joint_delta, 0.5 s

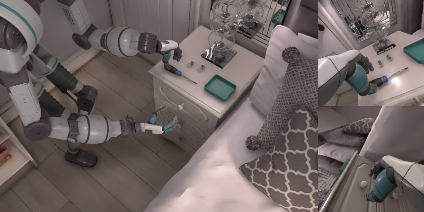R joints 21 12 -35 71 25 25 83, 583 41 550, 47 88 1, 87 -46 -17, 54, tips 21 20 153, 34 95 154, 9 95 154. L joints 22 9 -17 122 -33 -103 75, 558 234 746, 13 1 -99, -40 -91 -6, 47, tips 22 -24 153, 34 -91 155, 9 -92 154. Torso joints 464. Base. Camera 793 -895 2018, -15 55 -82, 97 23 -3

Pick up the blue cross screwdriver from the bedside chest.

R547468489447498497501499t500500500i500500500m500499500 L528496489446485467486499t500500500i500500500m501500500 T499 B500500500
